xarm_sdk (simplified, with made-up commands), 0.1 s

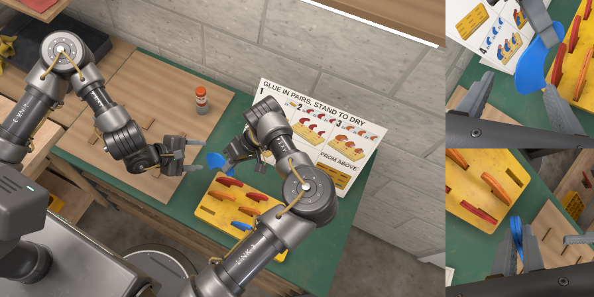R 503 -150 199, -42 29 -86, -74 44 51, 9. L 486 -60 225, 63 -49 -60, -77 -31 -56, 63. Base. Camera 160 -327 1116, 38 22 -90, 51 -86 1
right.set_servo_cartesian([502.8, -150.4, 198.7, 149.3, 1.7, -121.9])
right.set_gripper_position(66)
left.set_servo_cartesian([486.0, -60.3, 224.8, -136.9, -35.0, -96.4])
left.set_gripper_position(488)
base.move(0.0, 0.0, 0.0)

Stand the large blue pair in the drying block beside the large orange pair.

right.set_servo_cartesian([481.5, -156.9, 214.1, 155.9, 0.0, -114.3])
right.set_gripper_position(56)
left.set_servo_cartesian([485.1, -59.8, 225.7, -137.0, -34.9, -96.3])
